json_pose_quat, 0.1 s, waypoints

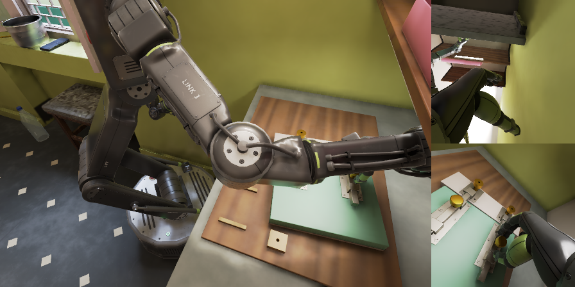R 437 -523 884, -1 0 -100, 61 80 0, 33, tips 15 22 124, 24 71 125, 6 71 125, -10 40 66, -22 39 60. L 227 188 798, 62 28 73, -45 89 3, 96, tips 15 12 123, 21 -106 124, 4 -106 125, -13 -107 122, -28 -104 102. Base. Camera -2 -711 1344, 24 65 -72, 92 -38 -3
{"right": {"position": [0.437, -0.523, 0.884], "rotation": [0.002, -0.319, -0.948, 0.002], "gripper": 0.033, "thumb": [0.015, 0.022, 0.124], "index": [0.024, 0.071, 0.125], "middle": [0.006, 0.071, 0.125], "ring": [-0.010, 0.040, 0.066], "little": [-0.022, 0.039, 0.060]}, "left": {"position": [0.227, 0.188, 0.798], "rotation": [0.904, -0.069, 0.361, 0.221], "gripper": 0.096, "thumb": [0.015, 0.012, 0.123], "index": [0.021, -0.106, 0.124], "middle": [0.004, -0.106, 0.125], "ring": [-0.013, -0.107, 0.122], "little": [-0.028, -0.104, 0.102]}, "base": [0.000, 0.000, 0.000]}

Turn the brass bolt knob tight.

{"right": {"position": [0.438, -0.522, 0.884], "rotation": [0.001, -0.058, -0.998, 0.003], "gripper": 0.034, "thumb": [0.015, 0.023, 0.124], "index": [0.023, 0.072, 0.126], "little": [-0.021, 0.039, 0.059]}, "left": {"position": [0.228, 0.188, 0.797]}}
